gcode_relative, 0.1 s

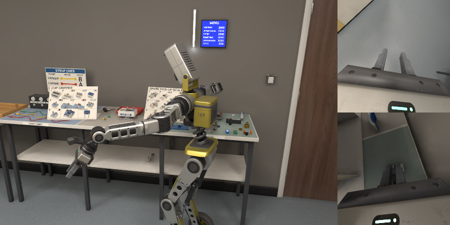R 311 -695 898, 68 13 -72, 20 -98 1, 11. L 283 816 1008, 47 41 -78, 67 -75 1, 34. Base. Camera -529 1560 1591, 40 -87 -29, -91 -42 1

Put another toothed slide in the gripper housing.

T1 G91 G1 X0.0 Y1.0 Z14.0 A0.0 B0.0 C0.0 S0.2
